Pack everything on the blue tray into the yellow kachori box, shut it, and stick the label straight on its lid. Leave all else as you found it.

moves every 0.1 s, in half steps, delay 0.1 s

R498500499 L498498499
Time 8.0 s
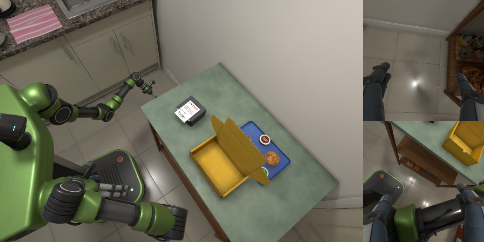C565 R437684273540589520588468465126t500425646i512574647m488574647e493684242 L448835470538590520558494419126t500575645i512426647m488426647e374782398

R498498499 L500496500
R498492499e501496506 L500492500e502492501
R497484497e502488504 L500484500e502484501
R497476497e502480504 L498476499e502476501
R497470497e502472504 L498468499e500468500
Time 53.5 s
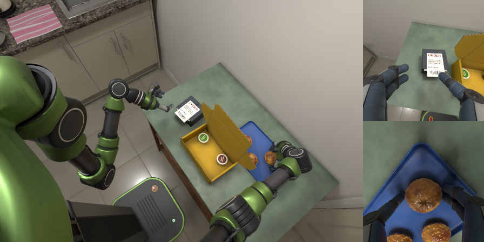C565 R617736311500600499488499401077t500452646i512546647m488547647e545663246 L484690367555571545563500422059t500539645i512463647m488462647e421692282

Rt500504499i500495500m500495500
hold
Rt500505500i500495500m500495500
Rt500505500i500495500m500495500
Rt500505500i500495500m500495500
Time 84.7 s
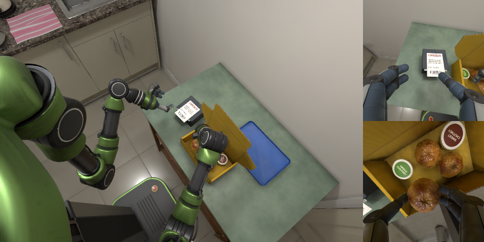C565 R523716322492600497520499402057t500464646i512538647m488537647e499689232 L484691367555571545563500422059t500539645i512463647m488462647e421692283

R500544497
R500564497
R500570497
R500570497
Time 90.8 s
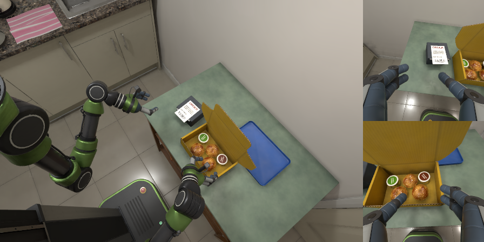C565 R530705292556573540558500419067t500458646i512541647m488541647e456693194 L467688362557569544561500421059t500539645i512462647m488462647e398692281

R563488473510476485500 L618432469515510481500
R565486473510474485500 L619430470516510480500
R568486473511472483500 L619430470515510481500
R569484471513470484500 L621428471515510481500
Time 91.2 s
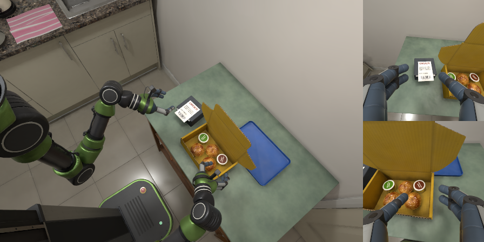C565 R542702288554565553571499429061t500461646i512538647m488538647e457693197 L489676357566558547557502418059t500539645i512462647m488462647e398693288

R571486472513470484500 L621426471515510481500
R573486474510470485500 L621426471516510480500
R571486475510472485500 L619424473516510480500
R570486477510472485500 L618426472515510481500
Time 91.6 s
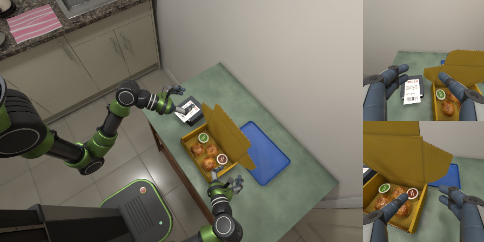C565 R554700284549556567582497443061t500461646i512538647m488538647e464693203 L509664353574547548553504415059t500539645i512462647m488462647e407693298

R571486482510470485500 L619432467515510481500
R568486488510470485500 L622444460515508478500
R569486494510470485500 L622470447513506474500
R566486494510470485500 L619492434513504472500
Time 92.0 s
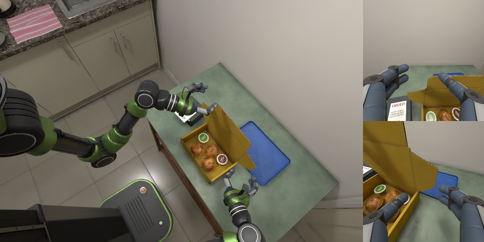C565 R564698282542549576589493455061t500461646i512538647m488538647e477692207 L528654348580536548549505413059t500539645i512462647m488462647e420691305

R561486495508474486500 L610514424508504471500
R552488496509476489500 L601526422508504471500
R547488496506478489500 L588528429506502474500
R541490500506480489500 L569526443505502478500
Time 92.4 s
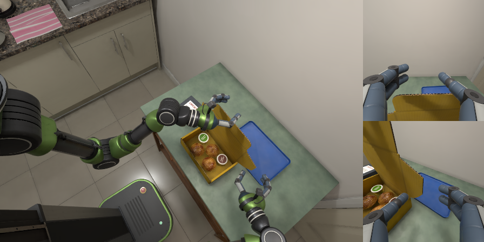C565 R576696281532541586595487471061t500461646i512538647m488538647e491689209 L550654335586518548548502412059t500539645i512462647m488462647e424691302

R528492500503486493500 L543518463
L519510482
hold
L497498500501500498500
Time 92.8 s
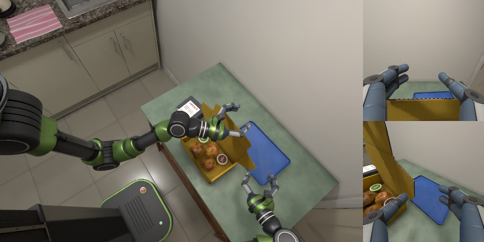C565 R580695281526537589596484478061t500461646i512538647m488538647e499686210 L558657329587511547548500412059t500539645i512462647m488462647e425691300

hold
R499498502
hold
L493502497
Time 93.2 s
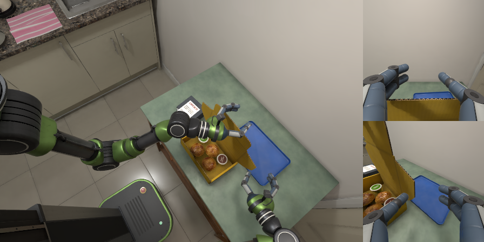C565 R580695281526538589596484478061t500461646i512538647m488538647e499686210 L557657329587510547548500412059t500539645i512462647m488462647e425691300

L483508492500500497500
L474514484501500496500
L468518482502500494500
L465520480505500491500
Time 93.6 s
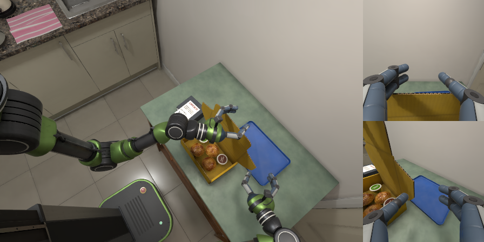C565 R581695282526538589596484478061t500461646i512538647m488538647e499686210 L555659328588509548548500412059t500539645i512462647m488462647e423691299

L462520477507500488500
L459518475509500482500
L456520472511500480500
L454528471511500480500
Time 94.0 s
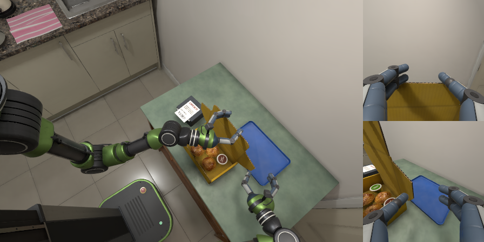C565 R580695281526538589596484478061t500461646i512538647m488538647e499686210 L549661324588500548548500412059t500539645i512462647m488462647e414693297

L454538471509500479500
L456550472507502482500
L460562476504502485500
L467574481499500492500
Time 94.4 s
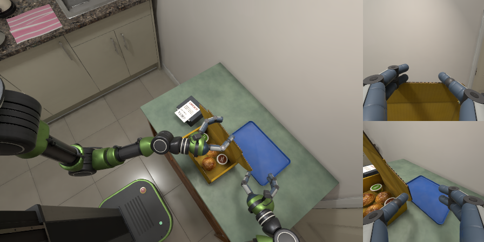C565 R580695281526537589596484478061t500461646i512538647m488538647e500686210 L541664319587486547548502412059t500539645i512462647m488462647e404693295

L474572487498500493500
L478558490
L480552489
L483526489496502502500
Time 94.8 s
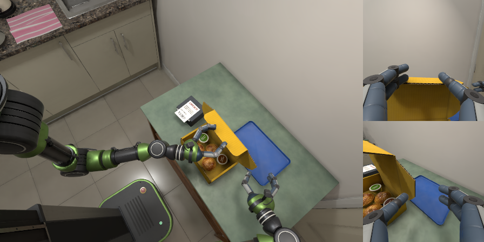C565 R581695282526538589596484478061t500461646i512538647m488538647e500686210 L537675316587483547548501412059t500539645i512462647m488463647e396693294

L485486490494502508500
L486448492490502512500m500499499
L486424492489500517500
L475426503491500518500
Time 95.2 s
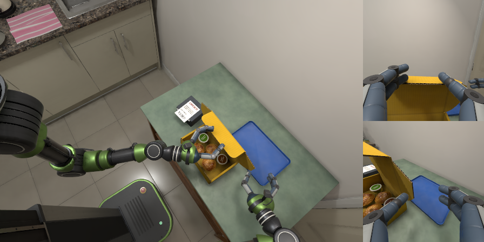C565 R580695282526538589596484478061t500461646i512538647m488538647e500686210 L535674315588487546547501412059t500539645i512462647m488462647e393693294

L449446528493500515500
L425478555496506515500
L407514571499512517500m500500501
L406536578502520520500
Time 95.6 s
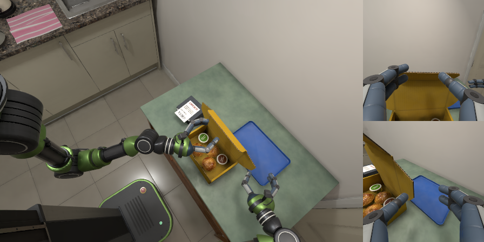C565 R581695281526538589596484478061t500461646i512538647m488538647e500686210 L527666320589499545545502411059t500539645i512462647m488462646e390692292

L419552589504526524500
L440558600504532524500
L465560613506534525500
L488558624506536525500
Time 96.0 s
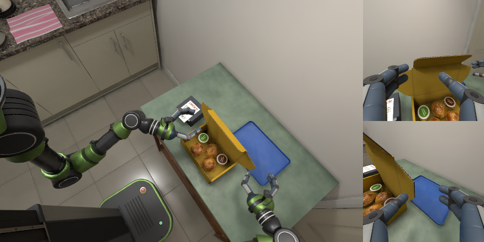C565 R580695281526538589596484478061t500461646i512538647m488538647e500686210 L514674334595511531530509405059t500539645i512462647m488462647e388692285

L505560627506540525500
L517562626504542527500
L524564620506542528500
L528558609504540527500
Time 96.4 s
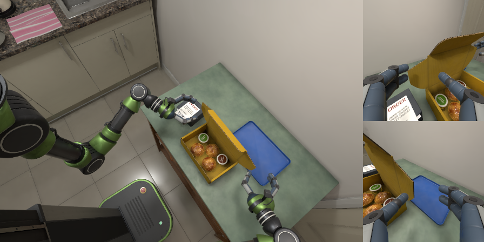C565 R581695282526538589596484478061t500461646i512538647m488538647e500686210 L516685354597524509505514401059t500539645i512462647m488462647e406693299

L526550593504536524500
L519538569503528518500
L511522540503516513500
hold
